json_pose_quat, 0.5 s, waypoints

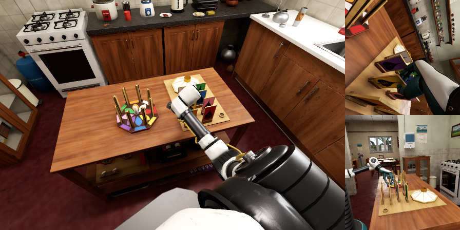R 480 -479 938, -8 -42 -90, 94 -33 7, 13, tips 16 34 123, 23 62 125, 6 62 124, -10 40 64, -22 40 58. Base. Head -35 50. Camera 54 -49 1542, 52 -37 -77, -58 -82 0
{"arm": {"position": [0.480, -0.479, 0.938], "rotation": [0.152, 0.799, 0.560, -0.159], "gripper": 0.013, "thumb": [0.016, 0.034, 0.123], "index": [0.023, 0.062, 0.125], "middle": [0.006, 0.062, 0.124], "ring": [-0.010, 0.040, 0.064], "little": [-0.022, 0.040, 0.058]}, "base": [0.000, 0.000, 0.000], "head": [-0.615, 0.874]}

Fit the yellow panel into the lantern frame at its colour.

{"arm": {"position": [0.479, -0.479, 0.938], "gripper": 0.007, "thumb": [0.015, 0.037, 0.125], "index": [0.024, 0.056, 0.126], "middle": [0.006, 0.056, 0.126], "ring": [-0.010, 0.040, 0.067], "little": [-0.021, 0.038, 0.059]}}
